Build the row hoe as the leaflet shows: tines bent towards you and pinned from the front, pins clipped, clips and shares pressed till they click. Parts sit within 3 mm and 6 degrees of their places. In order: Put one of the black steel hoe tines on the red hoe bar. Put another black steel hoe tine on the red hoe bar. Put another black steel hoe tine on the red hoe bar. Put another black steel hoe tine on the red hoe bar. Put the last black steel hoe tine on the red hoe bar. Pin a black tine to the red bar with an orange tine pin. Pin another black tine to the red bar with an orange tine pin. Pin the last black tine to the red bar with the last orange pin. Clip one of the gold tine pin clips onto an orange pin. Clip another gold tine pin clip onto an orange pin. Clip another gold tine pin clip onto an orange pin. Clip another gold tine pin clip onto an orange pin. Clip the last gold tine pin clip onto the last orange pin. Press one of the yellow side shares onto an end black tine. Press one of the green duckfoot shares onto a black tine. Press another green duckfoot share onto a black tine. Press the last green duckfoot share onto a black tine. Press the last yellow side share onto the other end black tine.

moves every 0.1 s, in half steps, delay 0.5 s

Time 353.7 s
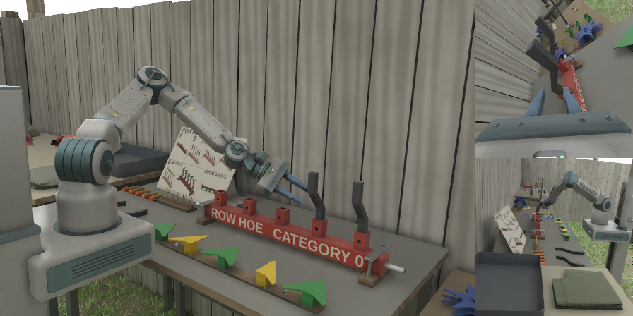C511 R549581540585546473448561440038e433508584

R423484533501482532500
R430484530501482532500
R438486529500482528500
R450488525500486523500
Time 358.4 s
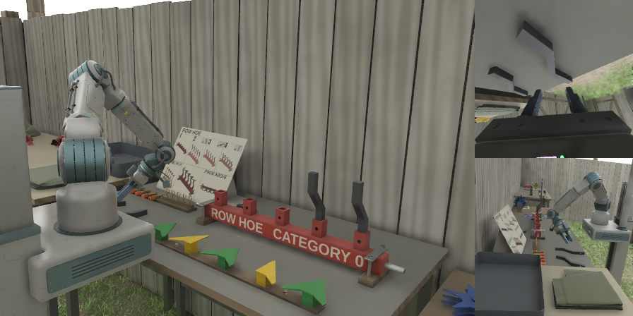C511 R396610610430571490513500401048e386505582

hold
hold
hold
R496512500
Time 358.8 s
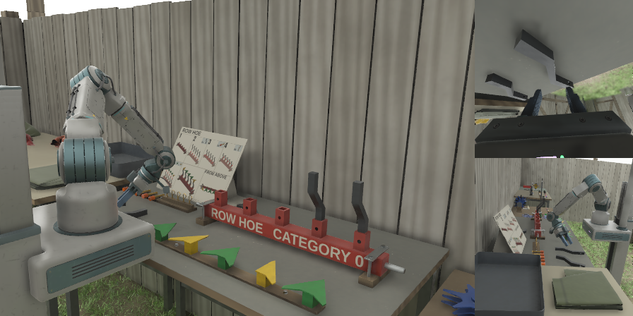C511 R396614610430571490513500401048e386509585

R491528499
R489540500
R492544501
R496538500e496530512
R499528498
R500514500
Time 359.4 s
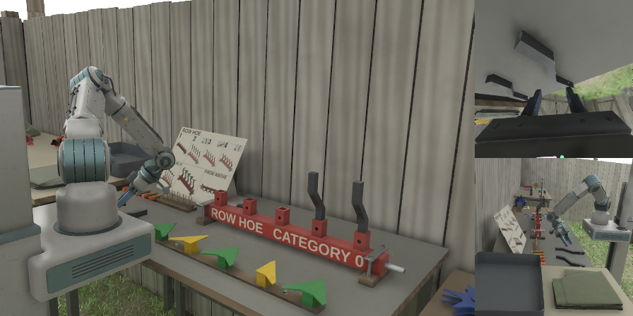C511 R396615610430571491513500401048e386510585

R500504500
hold
hold
R500500500500500500460
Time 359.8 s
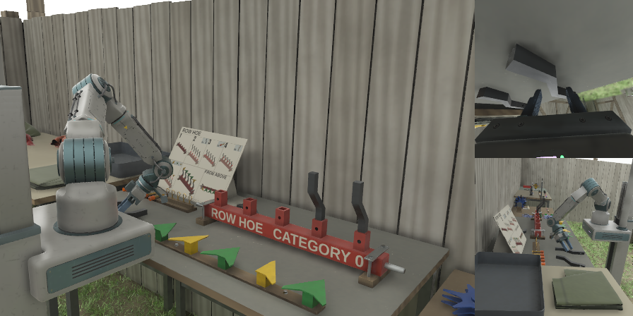C511 R394624611430571490513500401048e386516588

R500500500500500500460
R500500500500500500460
R500500500500500500484
R502496499
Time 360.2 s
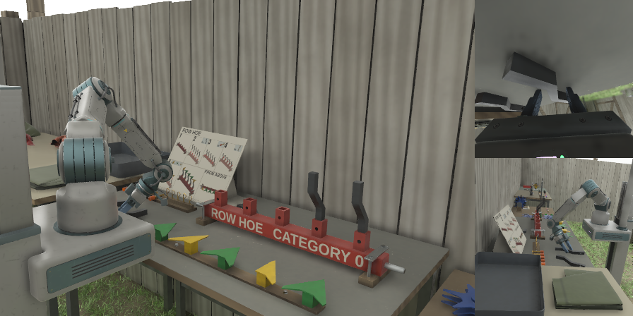C511 R394626610430571491513500401048e386518588

R502480499500502500500
R508458499501502497500
R527440492500506489500e493448475
R551436483499514481500e488442468
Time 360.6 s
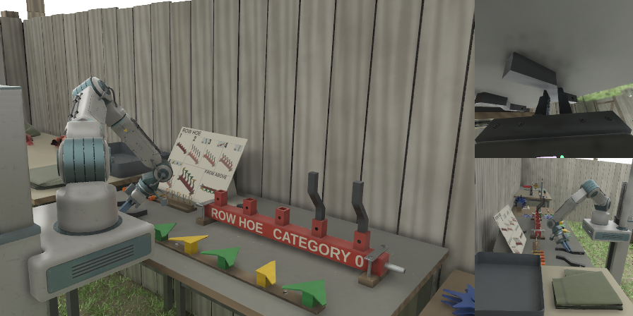C511 R394626610430571491513500401015e386518588

R571444478502518476500e491446469
R578458475502520471500
R582466474502520470500
R585468471500520470500
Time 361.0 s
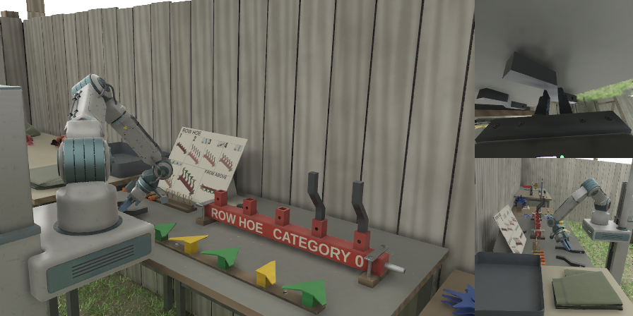C511 R395622610431572491513500401015e385514587

R587468470500522470500e494474479
R588468467502520470500e491480480
R589466465502520470500e494482483
R593464463502522470500e496482484
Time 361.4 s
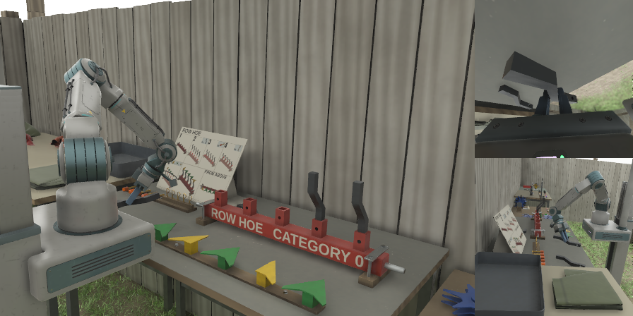C511 R408611606444583500500500400015e383502580

R595464463502522470500e498486488
R597464462502520470500e499492492
R599462461501520468500
R600460459501522468500
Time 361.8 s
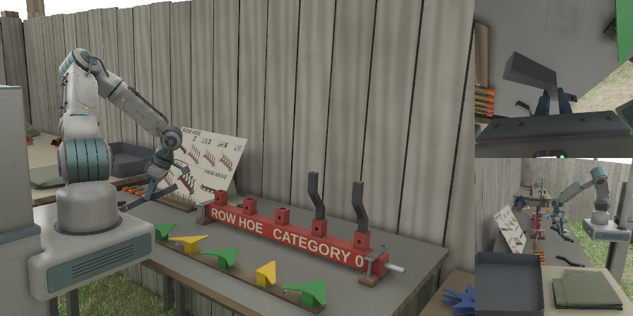C511 R427605600465593508484503401015e382496575

R599460457502522470500e508502504
R601460456502520470500e510508511
R599460457499520468500
R599458457499522468500
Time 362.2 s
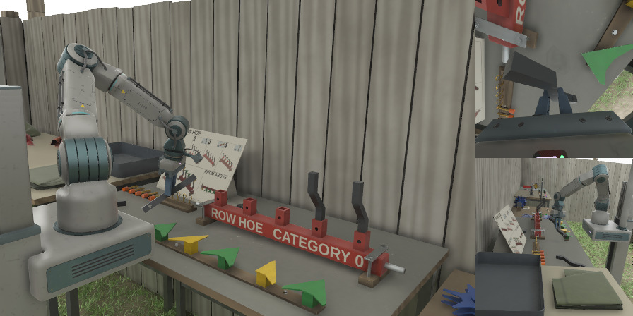C511 R445599593485598513471509405015e381493573

R597460458502522470500e520512514
R596460460502520470500e521516518
R592460462501520468500e522520520
R591460462501522468500e523520521
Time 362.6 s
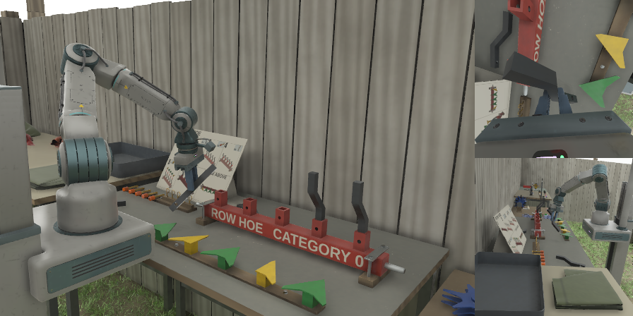C511 R469590583513598515458519411015e383493573

R589460463501522468500e525522521
R587460466501520468500e527524522
R584462467501520468500
R580462468501522468500
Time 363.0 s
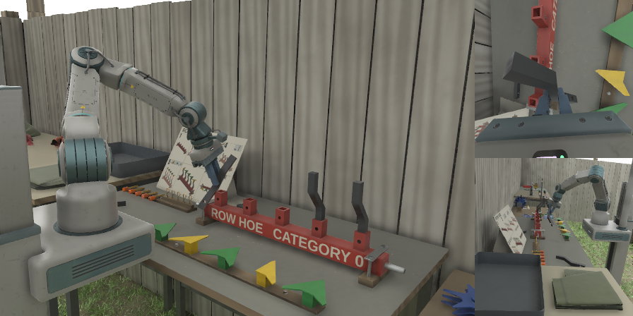C511 R490582574536592512450530419015e387495576

R578464469501522468500
R576464470501520468500e533544526
R573470473500520470500
R564480476498518473500
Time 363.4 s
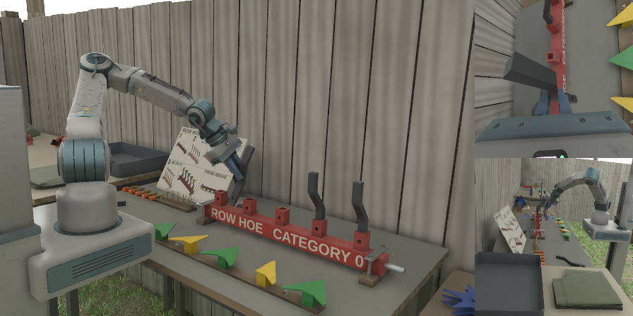C511 R509574566558581505446543428015e393499581

R541500485499512481500
R521516492500506489500
R508516497
R500508500
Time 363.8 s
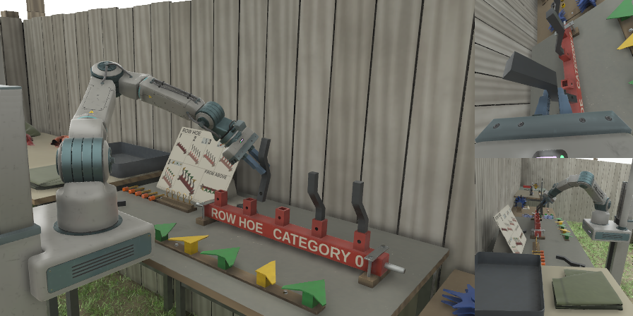C511 R526567559575566496447556437015e400506586

R497502499
hold
R500498500
hold
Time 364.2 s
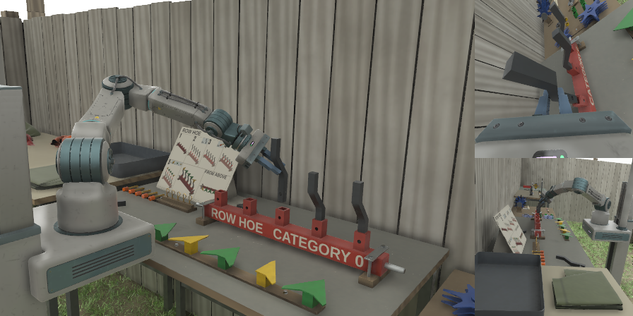C511 R536567555582555488449564442015e406516591

R500496500499500498500
hold
hold
hold
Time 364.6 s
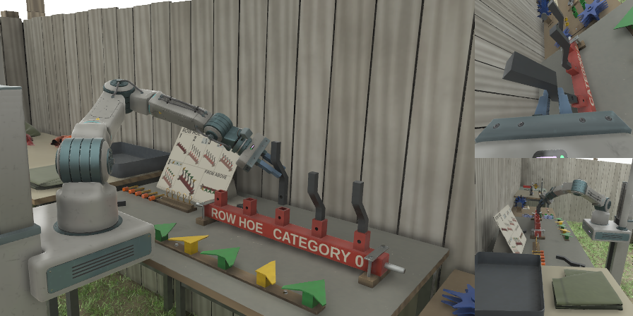C511 R536569556583555488449564442015e406518591

hold
hold
R497496499
hold
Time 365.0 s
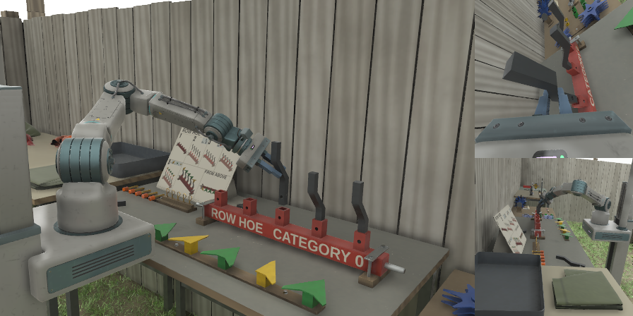C511 R536569556583555488449564442015e406519592

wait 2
R498500501
R498502501
R499506503
R499506503502498499500
R499506503
R500506500
R499508498
R497508499
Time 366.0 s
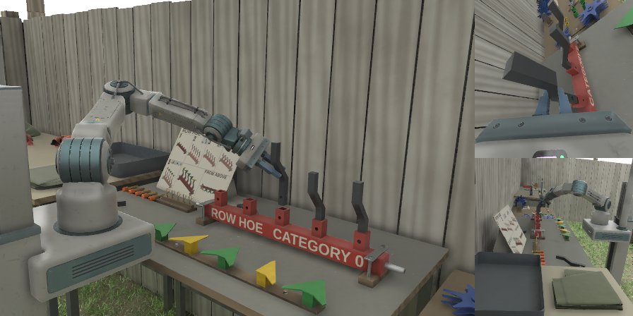C511 R536570556583555488449564442015e406519592

R497506499
R498506501
R499506498
hold
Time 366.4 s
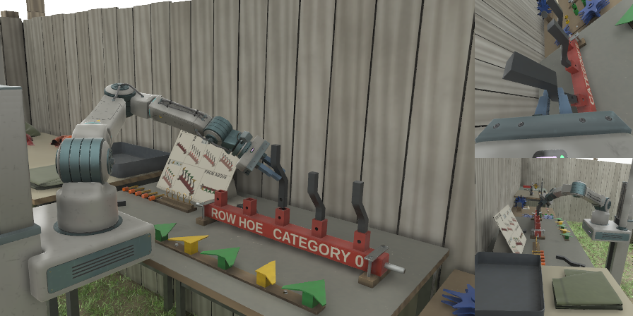C511 R536572556583555489450565442015e406522593

hold
hold
R497510499
R497526499
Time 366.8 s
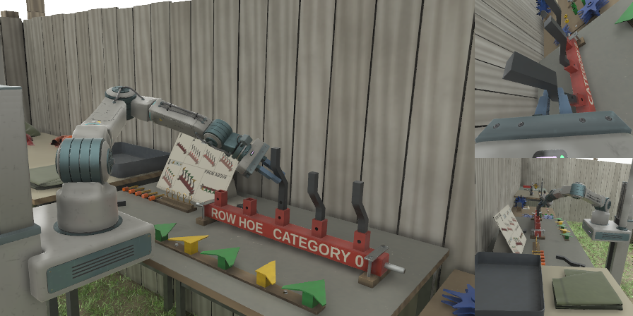C511 R536574556583555489450565442015e407524593

R497536499
R499536498
R497532499
R497528499
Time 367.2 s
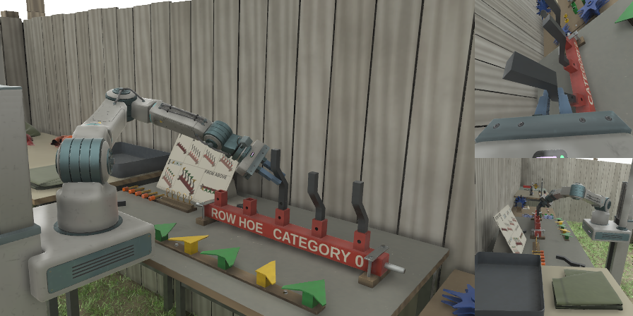C511 R536575556583555489450565442015e407525594

R497514499
hold
hold
R500498500500500500500
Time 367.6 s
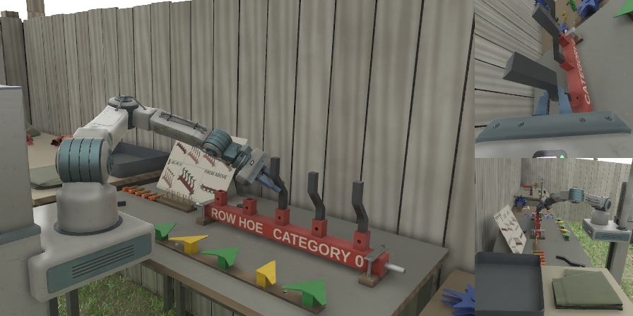C511 R536582556583555489450565442015e407533595

hold
hold
hold
hold
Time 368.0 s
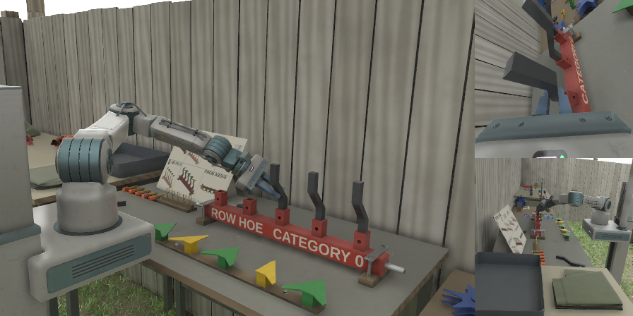C511 R536586556583554489450565443015e407537596

hold
hold
hold
R500500500500500500520
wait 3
R496498500
R481490501
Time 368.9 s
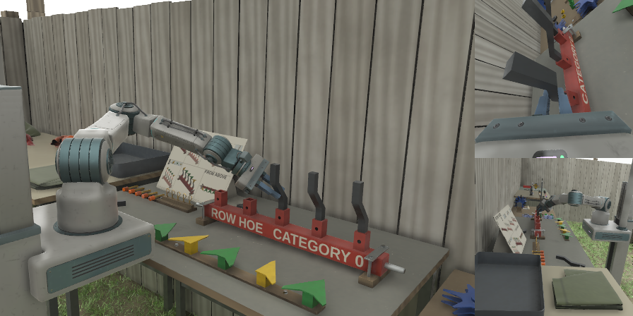C511 R536586556583554489450565443015e408537596

R466482506501500502500
R462480518505502509500
R467486531513502517500
R477498542517502523500
R487506552521504528503e534372447
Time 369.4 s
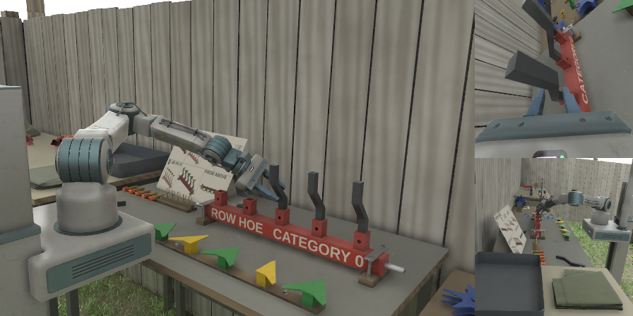C511 R536586556583554489450565443035e407537596

R494512560524504530500e545402454
R500518564524504530503e543448471
R502524570522504530500
R505530573522504530504
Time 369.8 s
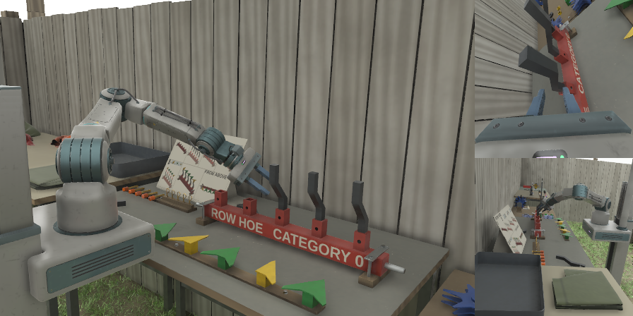C511 R528582560580560491446564446035e402522592

R509534576524504530500
R512538579524504530500
R512536579524504530500e557524504
R509534578523504528504
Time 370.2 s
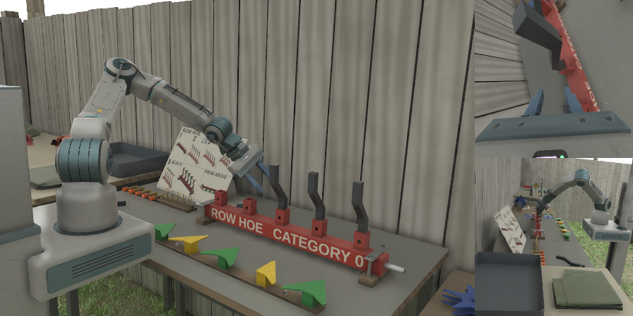C511 R526584573565576501431559458041e410502584

R508530578523504528500
R507526576524504530500
R506522574524502530500
R505518571523502528500
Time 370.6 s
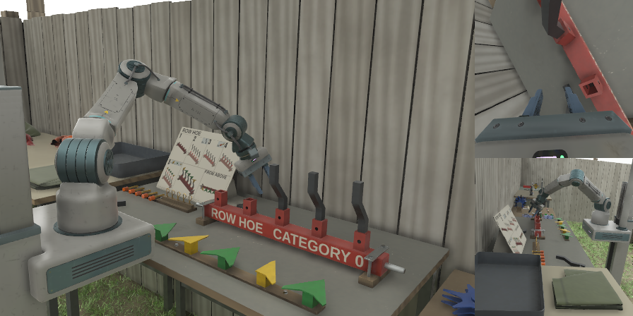C511 R528591589546588513418548469045e421504584

R504514563520504525500
R503510550518504519500e543524495
R502504527510502511500
R498502507
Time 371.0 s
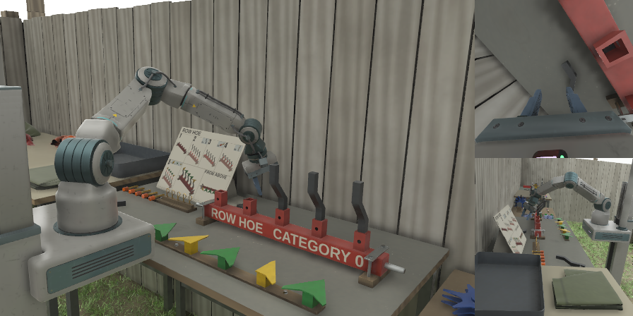C511 R530598606527593527408533479049e434509584

hold
R500500500
B498500500
B489500500
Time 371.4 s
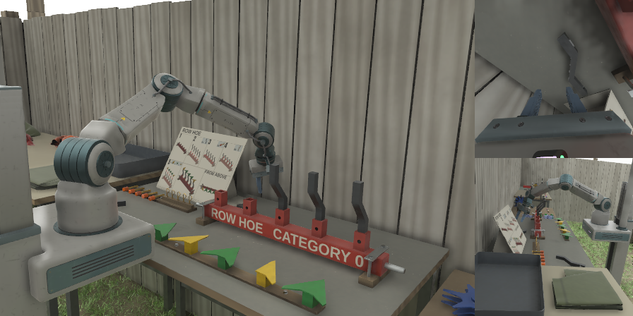C511 R531601620511591540403518485049e445514582

B476500500
B467500501
B470500501
B483500501
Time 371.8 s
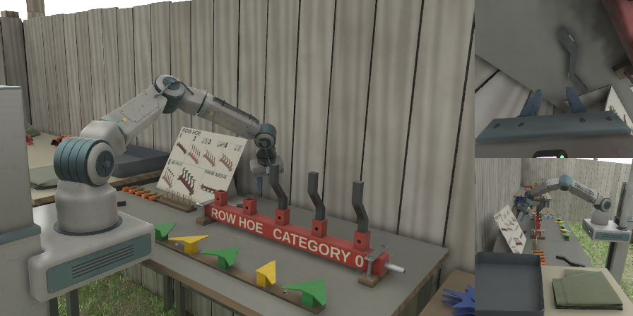C511 R531601621509591541402516485049e446515582

hold
hold
hold
hold
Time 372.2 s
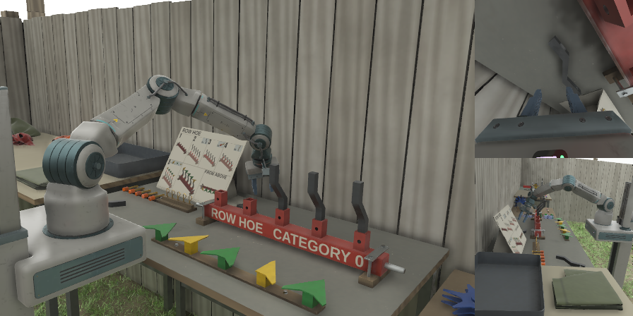C511 R526602616509591541402516485049e440515575

hold
hold
R500498513505500507500
R503500526511502513500
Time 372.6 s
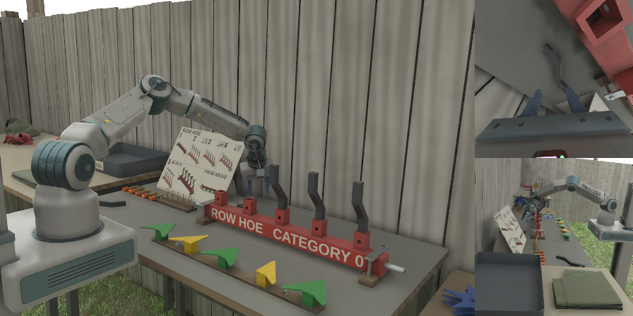C511 R522602611509591541402516485049e437515572

R502510535516504520500
R499522537519504523500
R497538527515502518500
R497548514510500511500
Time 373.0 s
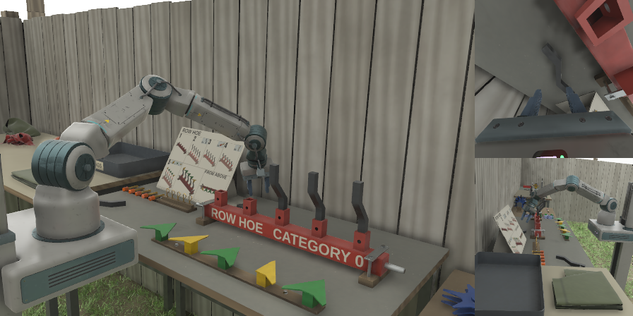C511 R522601612509591541402516485049e437515572

R496546506
R498536501e507526506
R498522501
R500510500
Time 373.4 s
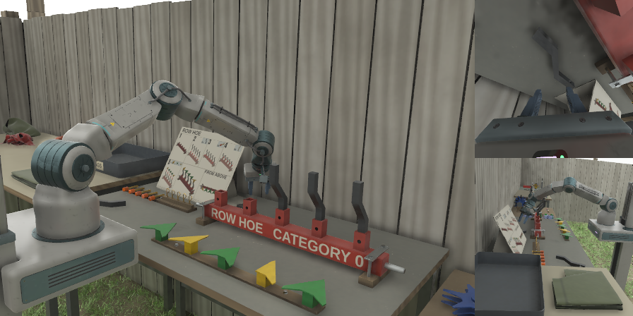C511 R522605619497586551401503489049e445519569

R499504498
hold
R500502500
hold
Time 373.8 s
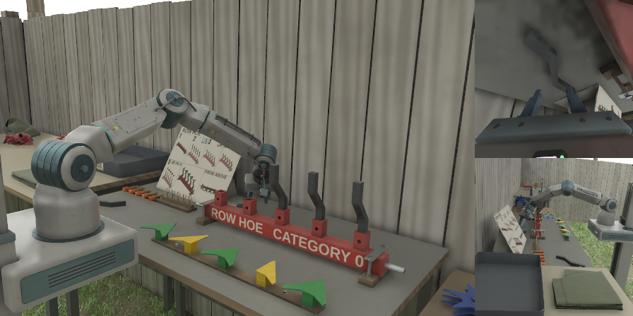C511 R521614620494584554401500488049e449525569

hold
hold
R499512503
R497526503
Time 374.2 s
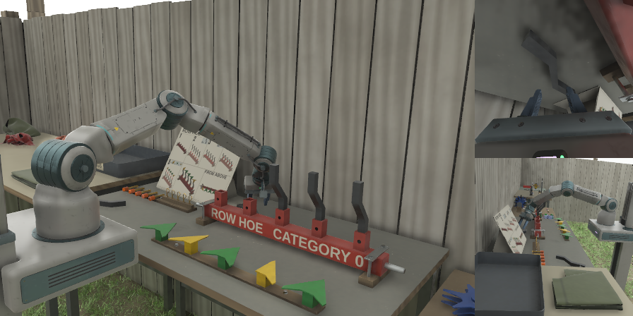C511 R521615620494584554401500488049e449526570

R497538503501500502500
R496540501
R500534500
R500526500
R500514500
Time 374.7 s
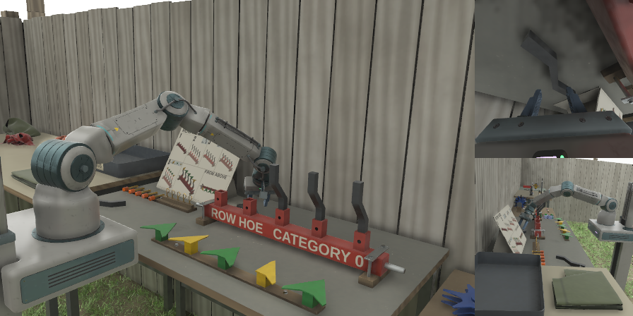C511 R521616620494584554401500488049e449526570

hold
hold
R499500498500500500460
R500500500500500500460
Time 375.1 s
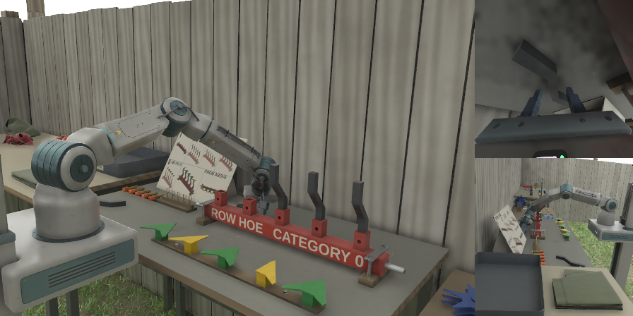C511 R521624621493584554401500488049e451531570

R500498500500500500463
hold
R500496500
R500478500
R499456498497500497500e483476506
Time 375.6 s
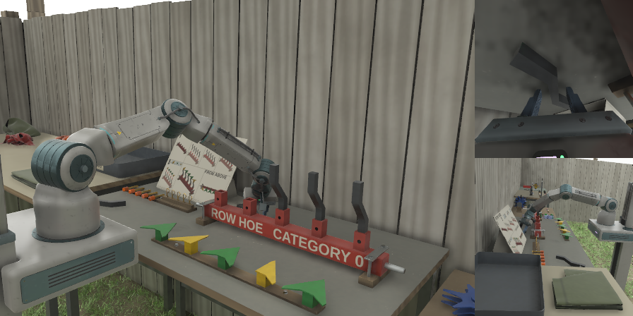C511 R521626621493584554401500488037e451532570

R498436490491498488500
R497432480483498478500
R498444471478500474500
R497458469475500473500
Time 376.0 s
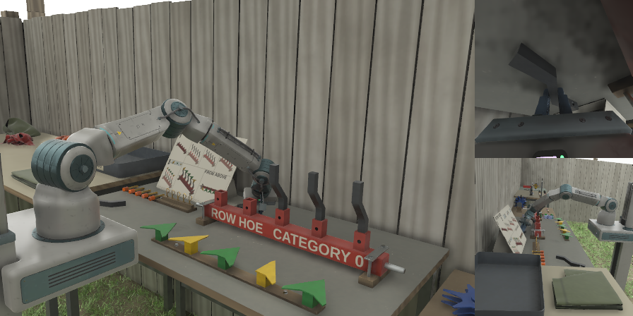C511 R521626620493584554401500488015e451532570

R495466470475498473500e432484525
R495462470475498473500e430488524
R495460468474500471500e430486519
R496456465474500471500e430490517
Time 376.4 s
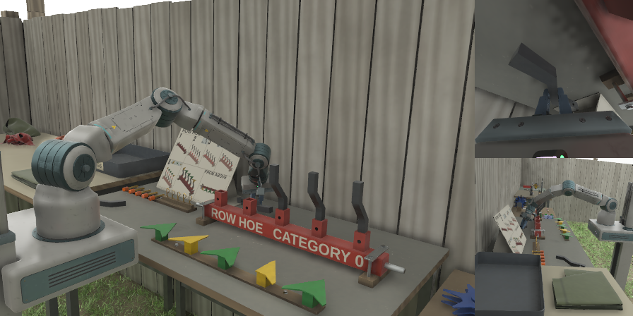C511 R521614618503589546401510487015e444524572

R495450463474498471500
R494444462474498471500
R492438460474500471500
R490432457473500472500
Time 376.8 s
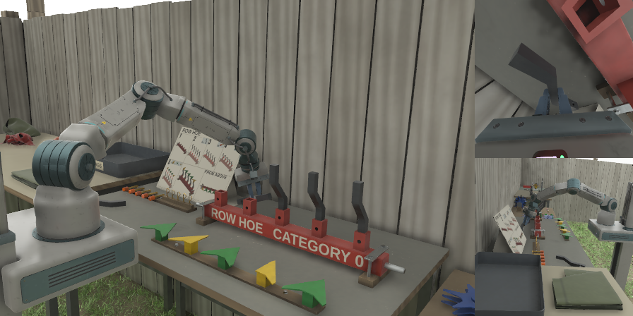C511 R520606611521593529405527483015e429519577

R490428455473500472500
R489426453474498471500e426518508
R490428455474498471500e428524507
R489434457474500471500
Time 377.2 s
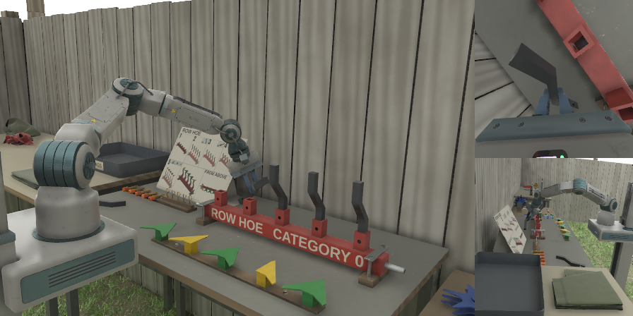C511 R518596603541591511413542476015e414517580

R491442459474500471500
R491448459472498470500
R490452461472498470500
R489458464474500471500
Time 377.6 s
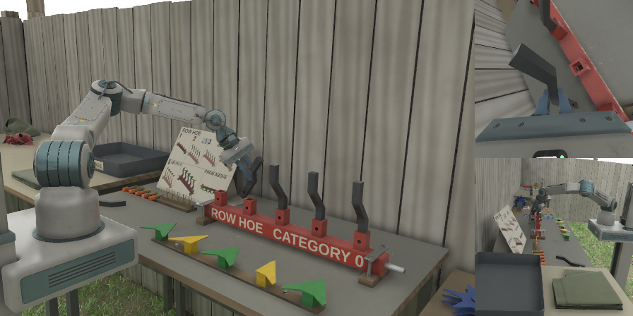C511 R516582594559581495423554466015e398519582

R491468465477500472500
R493480469478500476500
R492502479484500485500
R497518491492500490500
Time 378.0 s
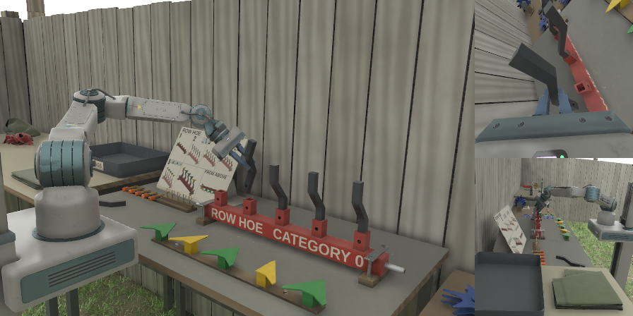C511 R514570585575564481436562454015e385526583

R499518496
R499508498
R499502498
hold
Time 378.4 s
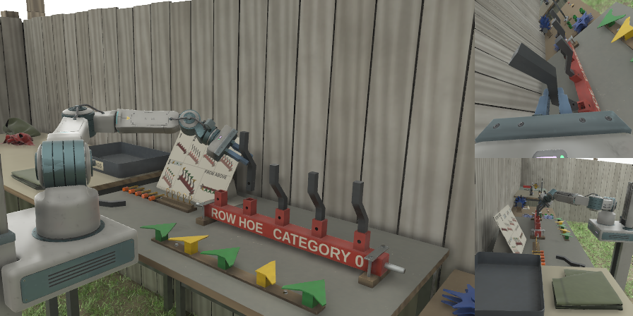C511 R512565578585545472448564444015e375539583

R500498500497500499500
hold
hold
R497498499
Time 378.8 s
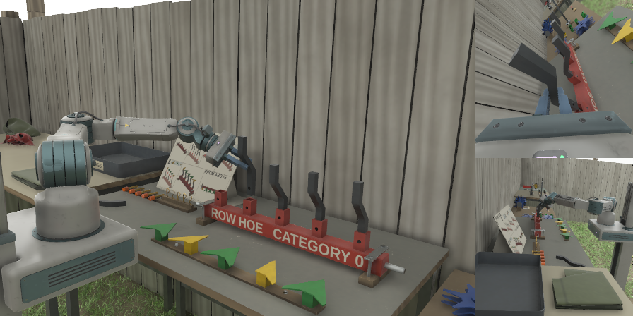C511 R511569577586542471449564443015e374545583

R496502500
R496504500499500498500
R496506500
R496506500
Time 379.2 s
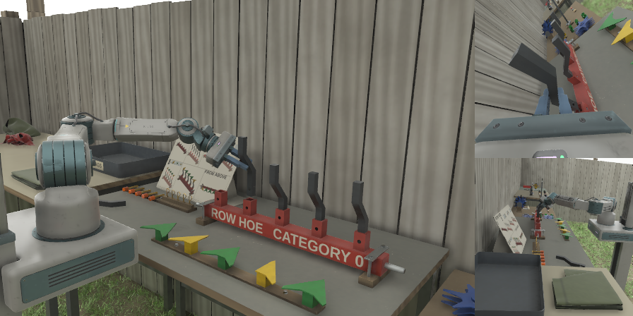C511 R512569577586542471449564442015e374546584

R496504500497500499500
R497504499
R500506500
R500506500
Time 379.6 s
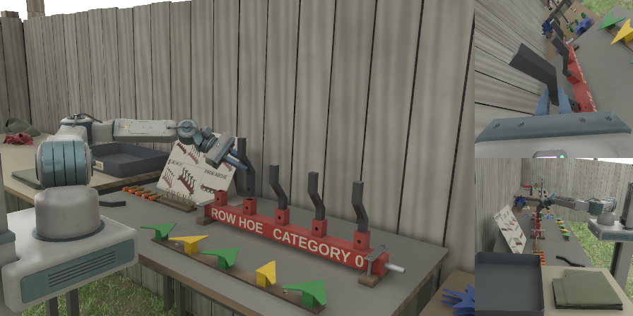C511 R511570577586542471449564442015e373547583

R497506499
R497504499
hold
hold
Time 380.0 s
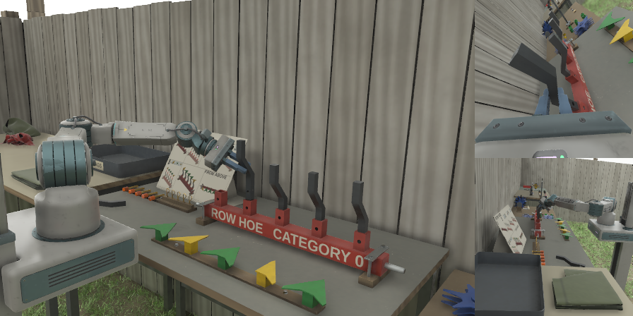C511 R511572577586541470450564442015e373549583

hold
R499512498
R499526498
R499536498
